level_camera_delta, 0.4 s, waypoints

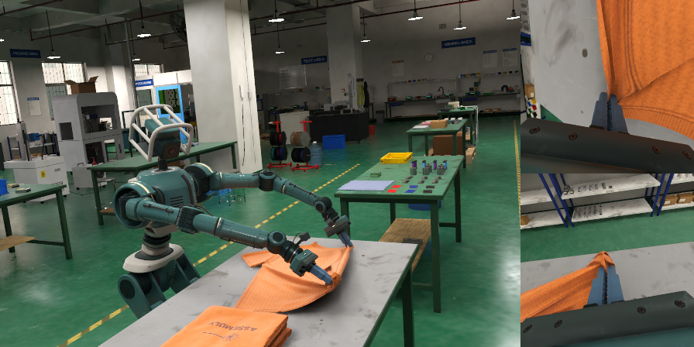R 166 597 1441, 75 53 -40, -42 -10 -90, 3. L 331 688 2025, 46 86 -23, -76 51 40, 3. Base. Camera 1512, -1 16 99, 100 9 0

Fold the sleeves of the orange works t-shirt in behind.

R497535500500500500499 L501500500500500500501 B500500500
